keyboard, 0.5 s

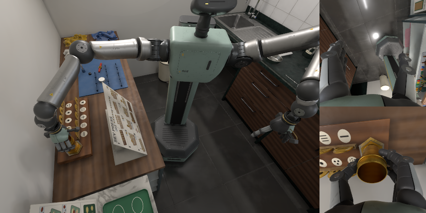R -460 807 359, 0 100 -1, 31 -1 -95, 52, tips 0 -37 145, 23 23 146, 0 33 147, -23 26 146. L 579 691 364, 0 100 0, -100 0 4, 126, tips 0 76 145, 23 -74 147, 0 -74 147, -23 -74 147. Base. Camera 1706, 3 79 61, 100 -4 0

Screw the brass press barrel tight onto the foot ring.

R> a2 s1 e49 x14
